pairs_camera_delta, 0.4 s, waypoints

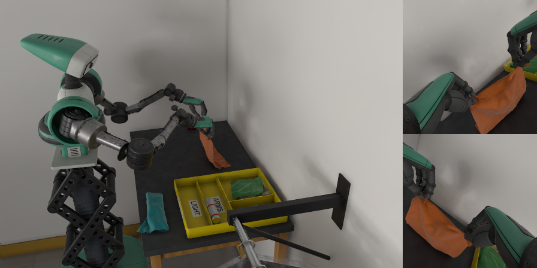R 31 -3 1842, 26 68 69, 85 -50 17, 0, tips 14 40 125, 20 50 125, 3 46 125, -13 47 122, -28 49 109. L 3 -82 1988, 36 89 28, -93 31 20, 0, tips 15 -42 125, 21 -55 126, 3 -49 126, -13 -47 121, -28 -49 109. Base. Camera 1069, -3 -88 -47

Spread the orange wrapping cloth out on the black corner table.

R: position x=-31 y=+30 z=+9 rotation rx=-1.7 ry=-1.5 rz=+3.0 thumb thumb_x=+3 thumb_y=+22 thumb_z=-10 index index_x=-1 index_y=-14 index_z=-6 middle middle_x=+1 middle_y=-5 middle_z=-3 ring ring_x=+0 ring_y=+1 ring_z=+0 little little_x=+0 little_y=+0 little_z=+0 | L: position x=-30 y=+31 z=+9 rotation rx=+0.4 ry=-1.9 rz=+3.4 grip=+1 thumb thumb_x=+2 thumb_y=-22 thumb_z=-9 index index_x=-1 index_y=+12 index_z=-5 middle middle_x=+1 middle_y=+8 middle_z=-4 ring ring_x=+0 ring_y=+0 ring_z=+0 little little_x=+0 little_y=+0 little_z=+0 | base forward=+0 left=+0 turn_left=+0.0
